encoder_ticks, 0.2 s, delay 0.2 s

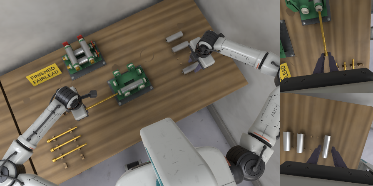R joints 107 51 -122 93 -80 71 -61, 489 -316 50, 0 0 -100, -99 -15 0, 45. L joints 91 53 -96 107 89 -85 -27, 443 244 67, 0 0 -100, -99 -15 0, 17. Torso joints 376. Base. Camera 187 57 1128, 23 -7 -97, -32 -95 -1
3266,2634,662,3111,1138,2860,1348,45,3084,2647,958,3268,3062,1080,1745,17,376,0,0,2048

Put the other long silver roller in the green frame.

3229,2626,662,3102,1118,2831,1355,45,3079,2615,963,3258,3064,1081,1767,0,377,0,0,2048
